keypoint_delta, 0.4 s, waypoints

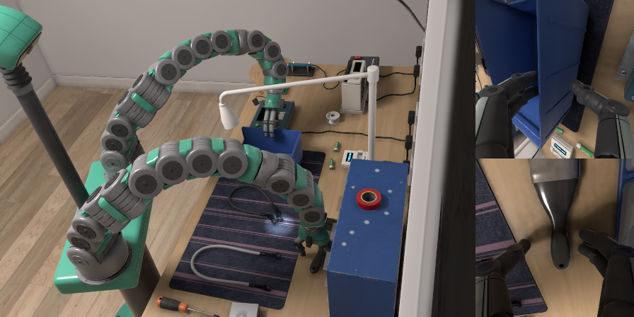R 36 1285 952, -1 100 0, 88 1 -47, 68, tips 0 -43 146, 12 42 147, -12 42 147. L -64 1201 1486, -18 81 -56, 24 59 77, 42, tips 0 30 145, 12 -29 146, -12 -29 146. Camera 1304, -11 66 75, 99 16 0

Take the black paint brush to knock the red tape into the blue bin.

R500502500497500502505500498t500500500i500500500m500500500 L500516500501502503499497496t500500500i500500500m500500500
